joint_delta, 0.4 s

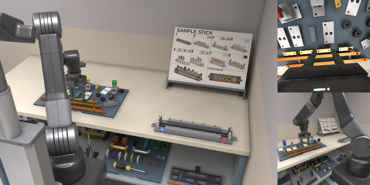R joints -27 37 91 0 52 28, 508 160 54, 0 0 -100, -1 -100 0, 55. Torso joints 466. Base. Camera -699 -518 933, 81 23 -54, 26 -96 -1

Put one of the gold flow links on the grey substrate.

R499514506500480500500 B500500500
